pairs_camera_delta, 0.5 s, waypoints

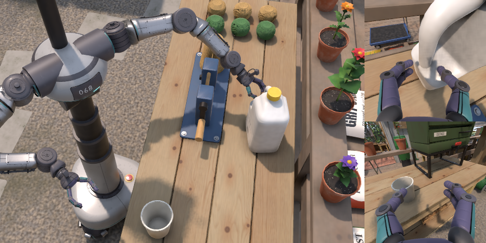R -285 225 1253, 76 62 -16, -62 64 -45, 56, tips 0 -34 96, 8 33 97, -8 33 97. L 291 -104 1565, 67 70 23, -55 68 -48, 36, tips 0 24 96, 8 -23 97, -8 -23 97. Camera 1385, 1 -56 -83

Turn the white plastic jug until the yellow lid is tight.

R: position x=+0 y=+0 z=+0 grip=+1 thumb thumb_x=+0 thumb_y=-1 thumb_z=+0 index index_x=+0 index_y=+0 index_z=+0 middle middle_x=+0 middle_y=+1 middle_z=-1 | L: position x=+29 y=+18 z=-9 rotation rx=+0.0 ry=+0.0 rz=+0.0 grip=+1 thumb thumb_x=+0 thumb_y=-1 thumb_z=+0 index index_x=+0 index_y=+0 index_z=+0 middle middle_x=+0 middle_y=+0 middle_z=+0
